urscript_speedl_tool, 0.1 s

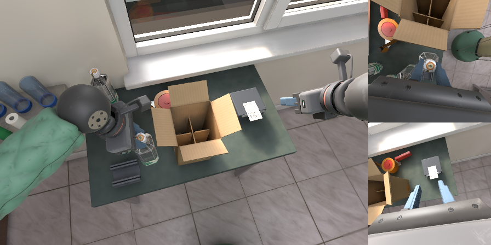R 307 474 281, -13 87 48, 97 0 26, 44. L -104 534 187, 31 95 7, 20 0 -98, 29. Base. Camera 805, 3 91 40, 100 -3 0

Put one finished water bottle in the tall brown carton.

speedl(in_tool([0.001, 0.001, 0.004, 0.00, 0.00, 0.00]), a=5) # right
rq_move(154) # right
speedl(in_tool([0.066, 0.122, -0.220, -0.02, 0.00, 0.08]), a=5) # left
rq_move(210) # left
set_base([0.000, 0.000, 0.00])
